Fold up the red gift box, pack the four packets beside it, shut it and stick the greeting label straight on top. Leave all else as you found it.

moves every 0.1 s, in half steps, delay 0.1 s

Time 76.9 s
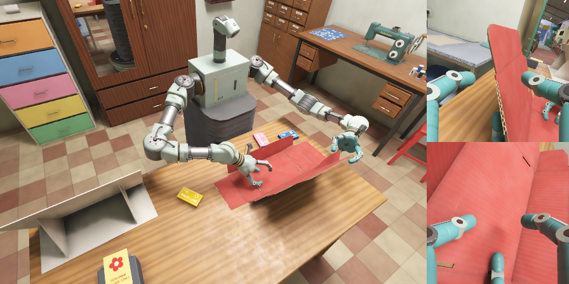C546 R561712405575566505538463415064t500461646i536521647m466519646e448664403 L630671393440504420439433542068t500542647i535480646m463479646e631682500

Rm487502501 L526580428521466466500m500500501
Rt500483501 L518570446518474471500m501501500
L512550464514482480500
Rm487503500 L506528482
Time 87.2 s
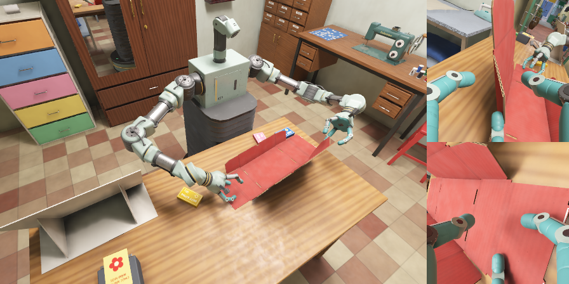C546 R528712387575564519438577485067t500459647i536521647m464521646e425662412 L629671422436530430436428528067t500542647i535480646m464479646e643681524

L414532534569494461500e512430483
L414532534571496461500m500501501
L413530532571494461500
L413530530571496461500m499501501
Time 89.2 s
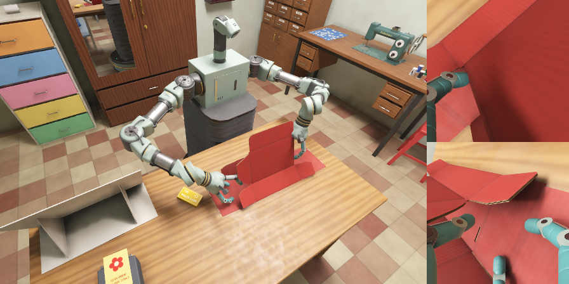C546 R527711385575565516438576484072t500459647i533529647m461526647e424661412 L591696427475594479409469473073t500544647i536472647m462478647e637659499

Ri500500501m496507500 Li486506497
Ri500499501m497506500 Li489507497
Ri500497501m497505500 Li492508498
Ri500497500m498504500 Li495509499
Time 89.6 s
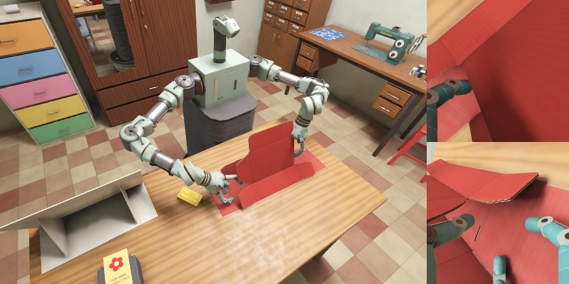C546 R526711385575565516437576484072t500458647i535528647m461525647e424661413 L591696427475595480409470472070t500544647i528471645m462478647e636659499

Ri499496500m498504500 Li496510499
Ri499495500m499503500 Li497510499
Ri499494500 Li499511500
Rt500500499i499494500m499503500 Li500511500
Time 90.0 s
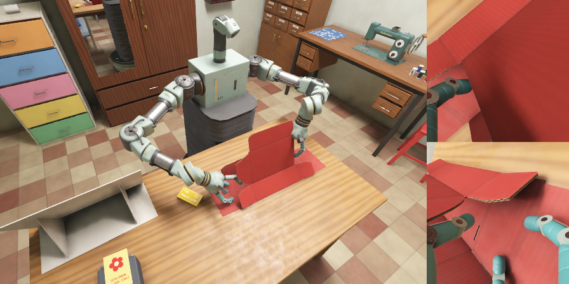C546 R526711385575565516437576484071t500458647i535526647m462524647e423661413 L590696427475595481409470472070t500544647i529472645m462478647e636659499

Ri499493500m500502500 Li501512500
Ri499492500m500502501 Li502512500
Ri499491500 Li503512500
Rt500500501i499491500m501502501 Li504512500
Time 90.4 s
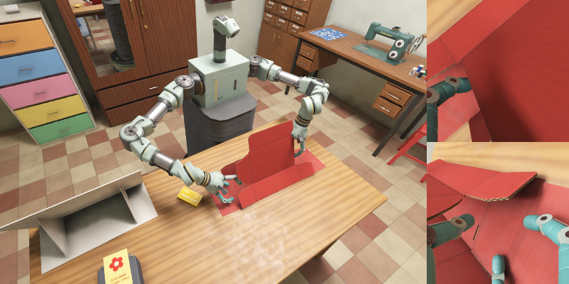C546 R526711385574565516437576484070t500458646i536524647m463522647e423661413 L591696428475595481409470471070t500544647i531473646m462478647e636658499

Ri499490500 Li504512500
Ri500501500 Li503512499
Ri500504500m500503500
Li501509499
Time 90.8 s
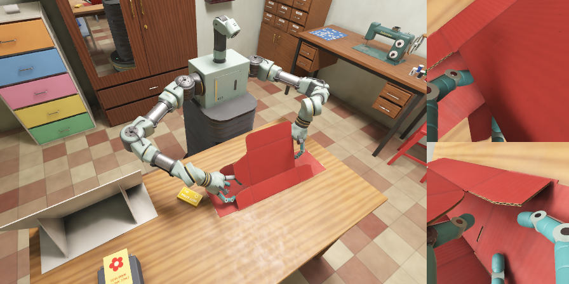C546 R527712385574565517437576484066t500458647i535517647m464521647e424661412 L590697427475595482409470471071t500544647i539482646m462478647e636659498

hold
Rm498502501 Li500506500
Li499505500
L503498505i499503500
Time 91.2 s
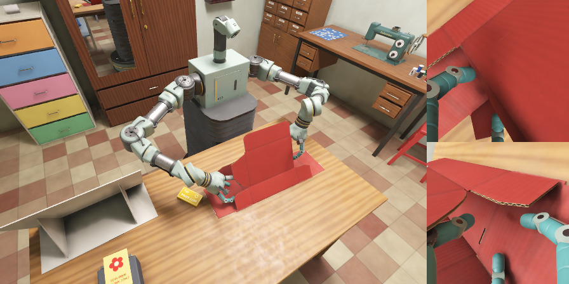C546 R527712386574564517438576484066t500458647i535520647m465521647e424661412 L590697427475595482409470471071t500544647i541485646m462478647e636659498

L514494509i498502500
L524492513i497501500
L528490516i496500500
L533490517i496499500
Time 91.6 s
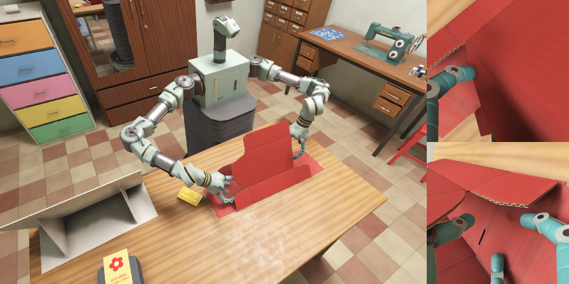C546 R527712386575564518438577484067t500458647i535520647m464519647e424661412 L592696428474595483409470472072t500544647i542485647m462478647e637658500

Rm499504500 L537490520i495498500
L542490521
Rm499504500 L542490521i496497500
L546492522i498496500
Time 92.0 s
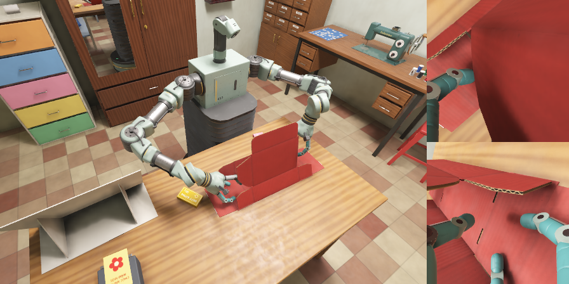C546 R527712386574564517438576484067t500458647i535520647m464520647e424661412 L598695431474595483409470472070t500544647i537482647m462478647e639657504

Rm500504500 L549492526i500496500
L560492529i502498500
Rm500505500 L569492533
L574492534
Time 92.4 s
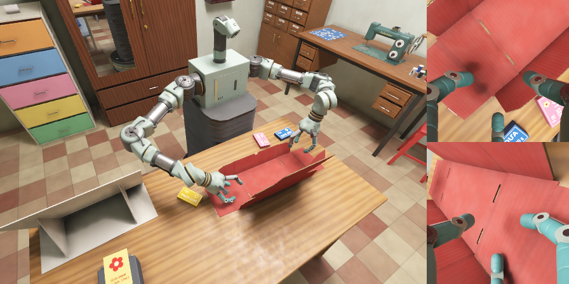C546 R527712386574564517438576484067t500458647i535520647m464520647e424661412 L607694435473595483409469472071t500544647i537479647m462478647e643656510

L570494535
L549494528
L528496516
hold
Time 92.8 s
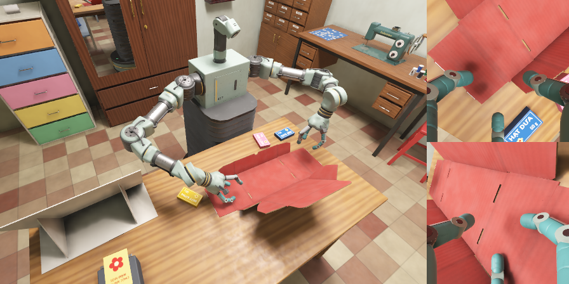C546 R527712386574564517438576484067t500458647i535520647m464521646e424661412 L617693440473595483409469472071t500544647i538478647m462478647e646654517

hold
hold
R500476502t500505500i495498500m504500500 L484490502497512497500t500494500i495503500m505503500
R499450502m504498500 L467482501492526494500t500498500i499501500m502501500
R497410507t500505500i495498500m504497500 L445470500487548489500t500492499i490506498m511506498
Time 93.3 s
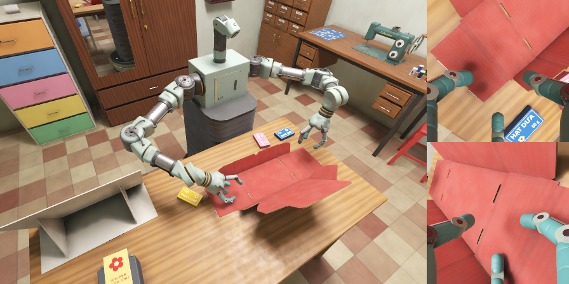C546 R527712386574565517438576484066t500459647i535520647m464521646e424661412 L618693440473595483409469473070t500543647i537479647m463478647e646654518

R495384513498498500500t500505500i496498500m504497500 L429462502484562485500t500496500i497501500m503502500
R498376525490486502500m504497500 L414458501481572482500t500495500i496502500m504503500
R502390536481472505500t500505499i494496499m505497499 L410464502481578480500t500497500i497501500m503502500e480474457
R511428547467452508500t500501500i499499500m502499500 L408480501481580480500t500487496i484509495m516509494
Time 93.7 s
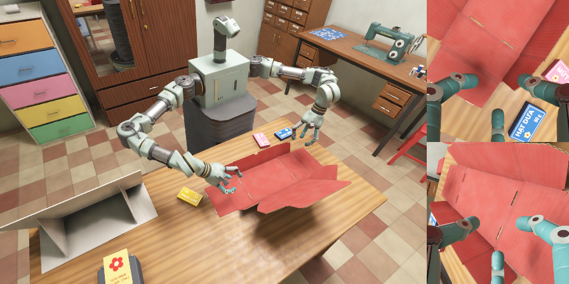C546 R526696387574565518438576482053t500466647i529517647m469518647e422655413 L607688440475596483403476505056t500536647i531482646m469482646e645650514

R516466552455438510500 L408498503481580480500t500498500i498501500m502501500
R521494555449428512500 L408512503481580482500t500494499i494504499m506503499
R521504557445424513500e550468476 L408520503479580482500t500505502i506497503m493496503
R522506559446424515500 L410522502479580482500
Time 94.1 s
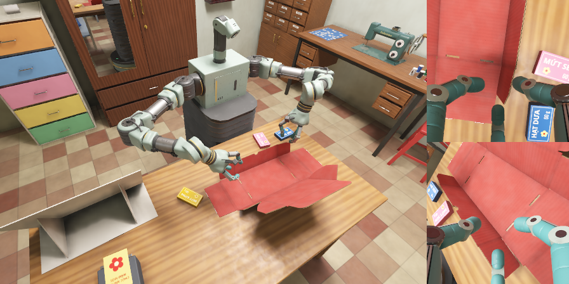C546 R528687395564573524445565447049t500467647i528516647m471517646e426650411 L592686440480596483414490550041t500530646i524486645m476486645e641647507

R520504561446424515500 L412522502481576482500
R520504559448424514500 L427516503484562483500
R520504559447424512500 L445512502487546489500i501499500
R520506561447424512500 L470506503492528494500
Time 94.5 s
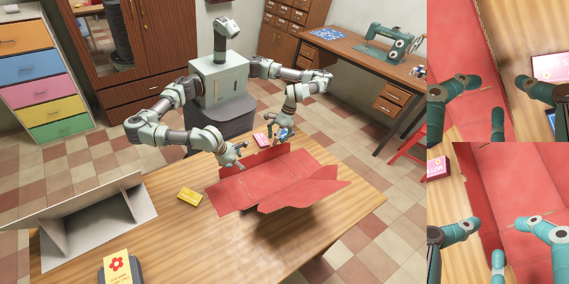C546 R531689404548585524473540412050t500467647i528516647m471517646e434644407 L578690439482597482443505582049t500533647i528484647m472484647e637646500

R520506561445424513500 L486502503
R520506561447426512500
R519504557449430512500
R516504550459442509500
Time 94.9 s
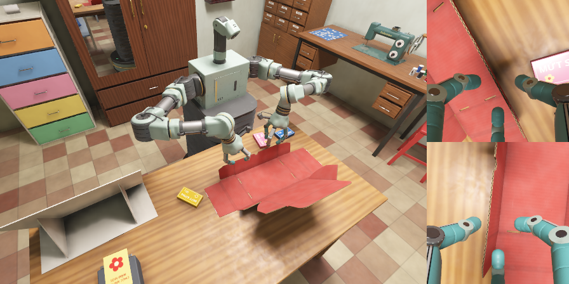C546 R533691413533593514513510401050t500467647i528516647m471517646e444638405 L574691439483597481454510588050t500533647i528483647m471484647e635646497

R511502539469456507500
R505500523481474505500
hold
R501498504
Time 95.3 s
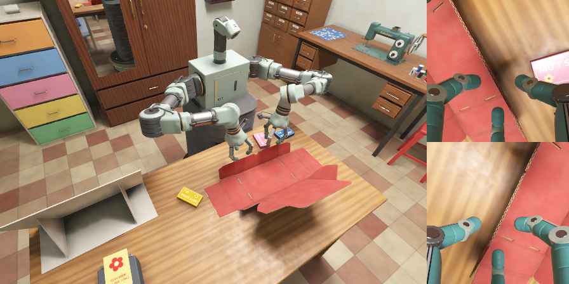C546 R535692420526596503541491409050t500467647i528516647m471517646e451633404 L574691440483597481454509588050t500533647i528483647m471484647e635646497

hold
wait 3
R502498501
hold
hold
